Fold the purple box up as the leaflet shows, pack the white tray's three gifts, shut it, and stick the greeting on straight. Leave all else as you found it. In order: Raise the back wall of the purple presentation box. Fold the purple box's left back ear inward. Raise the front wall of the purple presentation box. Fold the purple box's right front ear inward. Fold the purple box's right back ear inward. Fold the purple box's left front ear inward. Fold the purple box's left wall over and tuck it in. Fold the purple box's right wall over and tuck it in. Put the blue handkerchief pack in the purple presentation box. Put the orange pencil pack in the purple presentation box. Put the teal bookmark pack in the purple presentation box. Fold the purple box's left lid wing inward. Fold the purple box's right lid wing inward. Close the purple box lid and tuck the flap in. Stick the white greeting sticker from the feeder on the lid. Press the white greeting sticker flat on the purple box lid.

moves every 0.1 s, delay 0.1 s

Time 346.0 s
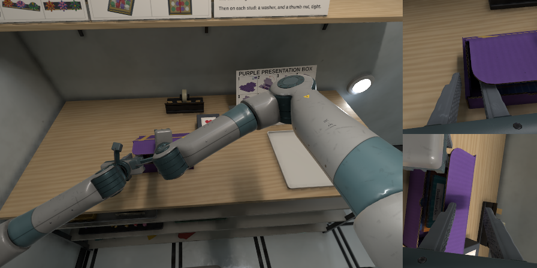C549 R462642363470562572496423564047e559576343 L433665364495564577599496510030e370626262

L451490510488502495500
L461496529480504491500
L476500541474505488500
L490501548471506486500
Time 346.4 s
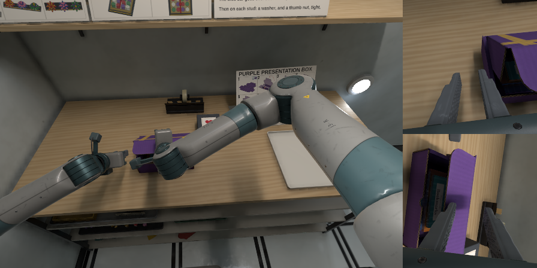C549 R462642363470562572496423564047e559576343 L420663367500574568599492508030e359614261

L498502550470507485500
L502501549470507485500
L503501547471506486500
L503500544473506487500
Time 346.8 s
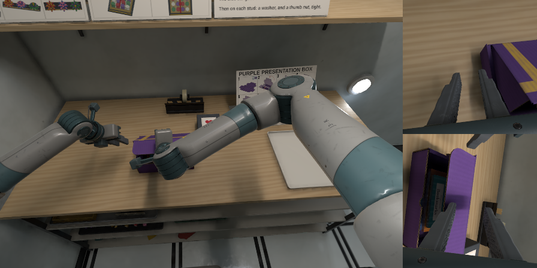C549 R462642363470562572496423564047e559576343 L417664382515590541598480506030e361605279

L505500538477505488500
L505500533480505490500
L504501529482504491500
L507501526484503493500
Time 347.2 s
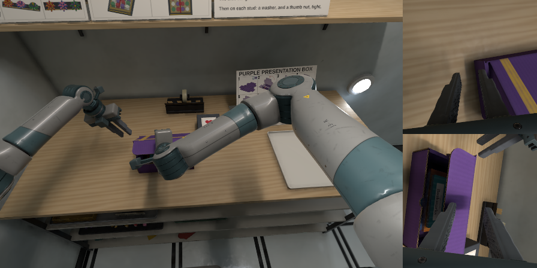C549 R462642363470562572496423564047e559576342 L418665394529595515595470507030e374601299

L512501521487502495500
L517501517490502496500
L519501514492502497500
L519501514493502497500
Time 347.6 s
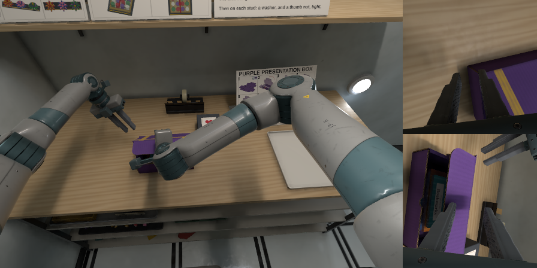C549 R462642363470562572496423564047e559576342 L422666402536593499593464509030e393594317

L523501513493501498500
L537501511495501499500
L553501508
L565502506
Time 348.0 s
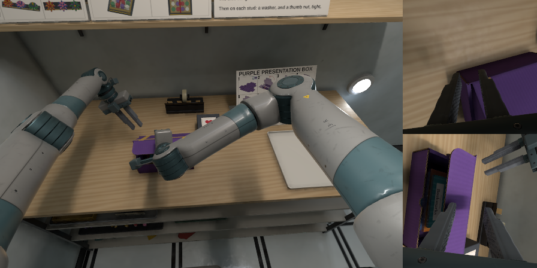C549 R462642363470562572496423564047e559576342 L429667406538592493592462510030e406589325

L570502506
L573502505500500500500
L570502505
L552501503
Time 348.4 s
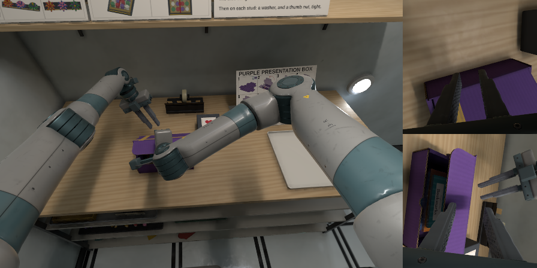C549 R462642363470562572496423564047e559576342 L450668408538592493592463510030e418590329

L531500500
hold
hold
hold
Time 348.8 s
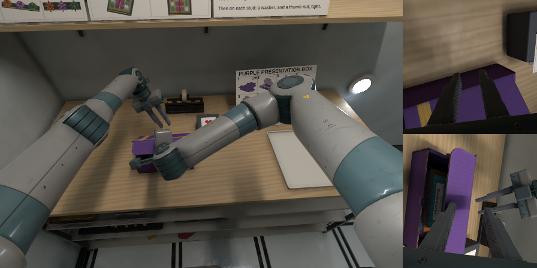C549 R462642363469562572496423564047e558576342 L460669409538592493592463510030e427589331

hold
hold
hold
R500499501 L500514493500499500500
R500499502500499500500 L499530489
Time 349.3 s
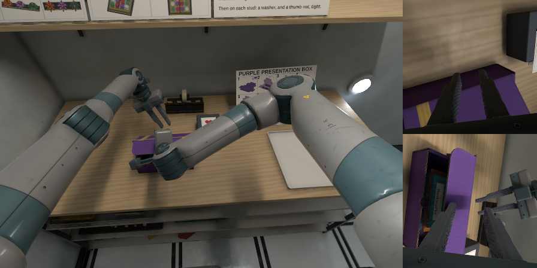C549 R462642363470562572496423564047e558576342 L460669409538592493592463510030e428589330

R499499504 L499537484
R500501504 L500532482
R500508502 L500520485
R499517500
